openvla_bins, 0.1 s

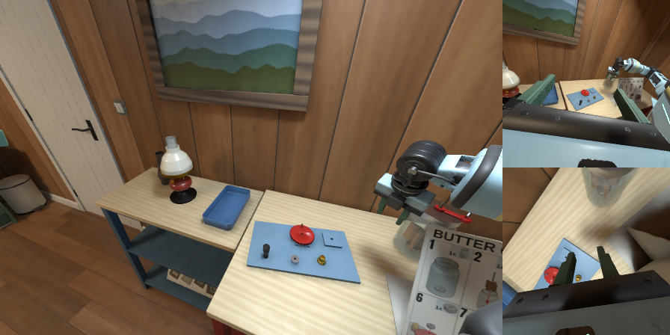R 406 138 548, 17 74 65, 61 45 -66, 40. L -283 -14 194, 73 -22 65, 68 35 -64, 110. Base. Camera 1450, 0 -86 -51

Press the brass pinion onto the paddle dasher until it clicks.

118 136 131 131 117 118 93 128 128 128 128 128 128 255 128 128 128
